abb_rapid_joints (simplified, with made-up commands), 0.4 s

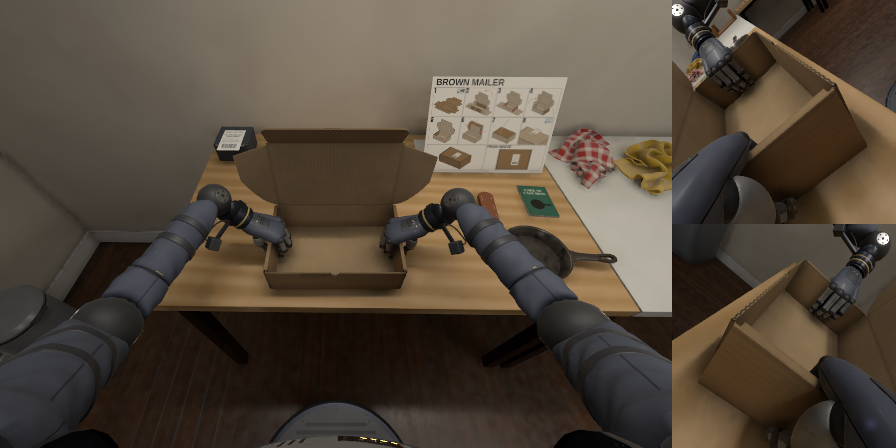R joints 37 26 -38 65 81 -74 -80, 541 -156 799, 1 7 -100, -1 100 7, 4, tips 15 32 124, 20 51 126, 4 52 125, -12 52 122, -28 52 110. L joints 37 24 -35 63 76 -78 -82, 547 166 798, 2 -2 -100, 5 100 -2, 5, tips 13 -38 123, 21 -58 125, 4 -58 124, -11 -58 121, -28 -56 109. Torso joints 760. Base. Head 0 52. Camera 122 0 1465, 62 0 -79, 0 -100 0
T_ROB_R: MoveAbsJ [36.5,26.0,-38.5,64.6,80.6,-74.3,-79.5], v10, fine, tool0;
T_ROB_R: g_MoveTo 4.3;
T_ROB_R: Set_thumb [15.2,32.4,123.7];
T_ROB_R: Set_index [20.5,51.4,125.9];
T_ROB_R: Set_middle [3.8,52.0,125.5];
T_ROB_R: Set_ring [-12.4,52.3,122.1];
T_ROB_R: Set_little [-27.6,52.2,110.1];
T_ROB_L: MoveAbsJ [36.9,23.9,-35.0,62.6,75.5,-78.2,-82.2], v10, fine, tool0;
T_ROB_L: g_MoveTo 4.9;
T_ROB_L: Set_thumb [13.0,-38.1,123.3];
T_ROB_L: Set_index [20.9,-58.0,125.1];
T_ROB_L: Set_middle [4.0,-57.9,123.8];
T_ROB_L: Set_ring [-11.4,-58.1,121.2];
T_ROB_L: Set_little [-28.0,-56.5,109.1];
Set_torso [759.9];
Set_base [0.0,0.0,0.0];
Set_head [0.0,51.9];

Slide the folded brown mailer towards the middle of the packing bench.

T_ROB_R: MoveAbsJ [36.5,26.2,-38.2,64.4,80.7,-74.2,-79.4], v300, fine, tool0;
T_ROB_R: g_MoveTo 0.0;
T_ROB_R: Set_thumb [16.3,49.0,118.1];
T_ROB_R: Set_index [19.4,38.9,120.7];
T_ROB_R: Set_middle [4.6,46.2,122.4];
T_ROB_R: Set_ring [-12.5,49.6,120.8];
T_ROB_R: Set_little [-27.5,49.9,108.7];
T_ROB_L: MoveAbsJ [36.6,24.2,-34.6,62.6,75.8,-78.0,-82.5], v300, fine, tool0;
T_ROB_L: g_MoveTo 0.3;
T_ROB_L: Set_thumb [12.0,-48.2,119.3];
T_ROB_L: Set_index [20.4,-48.2,121.3];
T_ROB_L: Set_middle [3.9,-53.6,121.6];
T_ROB_L: Set_ring [-11.3,-57.5,121.0];
T_ROB_L: Set_little [-28.1,-56.2,108.5];
Set_base [96.2,0.0,0.0];
Set_head [-0.1,51.9];
